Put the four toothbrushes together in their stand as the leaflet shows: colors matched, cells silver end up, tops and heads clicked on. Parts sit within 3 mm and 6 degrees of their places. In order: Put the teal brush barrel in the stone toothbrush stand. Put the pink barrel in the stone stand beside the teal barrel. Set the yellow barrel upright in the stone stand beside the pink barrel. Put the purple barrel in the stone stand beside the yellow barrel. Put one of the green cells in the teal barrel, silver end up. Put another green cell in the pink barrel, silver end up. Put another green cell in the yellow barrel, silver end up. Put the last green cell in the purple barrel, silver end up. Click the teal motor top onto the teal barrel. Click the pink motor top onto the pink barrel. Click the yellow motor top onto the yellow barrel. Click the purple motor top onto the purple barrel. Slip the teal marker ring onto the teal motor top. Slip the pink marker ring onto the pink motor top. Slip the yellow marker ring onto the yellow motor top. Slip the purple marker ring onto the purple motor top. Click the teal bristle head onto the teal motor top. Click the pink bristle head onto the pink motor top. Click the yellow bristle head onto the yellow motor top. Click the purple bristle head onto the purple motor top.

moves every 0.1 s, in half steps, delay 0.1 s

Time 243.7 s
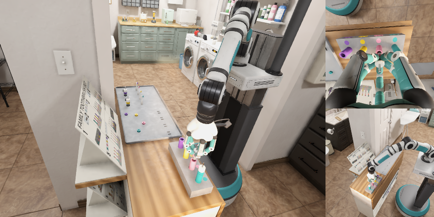C531 R542620378500600500435500424017t500484645i515495646m510513646r490514646l484495645e581507458

hold
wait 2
R500496506
R500496508
hold
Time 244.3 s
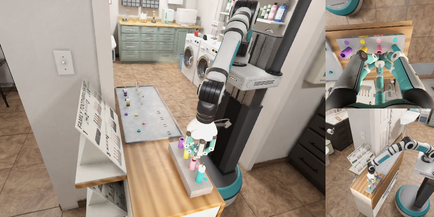C531 R542620378500600500435500424017t500484645i515495646m510513646r490514646l484495645e581507458

hold
hold
R500498502
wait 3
R502500502
R502504502
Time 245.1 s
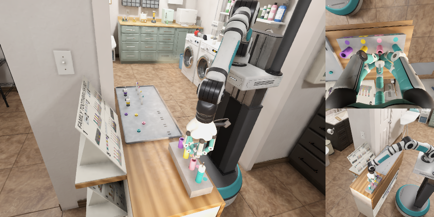C531 R542620378500600500435500424017t500484645i515495646m510513646r490514646l484495645e581507458

R500508502
R500508502
R500508504
R502508504
